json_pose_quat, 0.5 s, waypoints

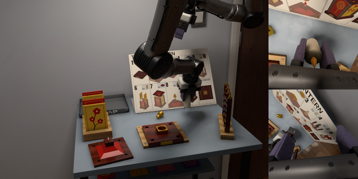R 364 -241 369, 34 -3 -94, 32 -94 14, 94. L 267 -136 92, 25 -21 -95, -64 -76 0, 31. Base. Camera -301 895 593, 61 -70 -36, -77 -64 -6
{"right": {"position": [0.364, -0.241, 0.369], "rotation": [0.044, 0.970, 0.172, 0.168], "gripper": 0.094}, "left": {"position": [0.267, -0.136, 0.092], "rotation": [0.057, 0.926, -0.338, 0.156], "gripper": 0.031}, "base": [0.000, 0.000, 0.000]}

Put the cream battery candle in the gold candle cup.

{"right": {"position": [0.364, -0.240, 0.369]}, "left": {"position": [0.255, 0.058, 0.107], "rotation": [0.056, 0.926, -0.339, 0.155], "gripper": 0.000}}
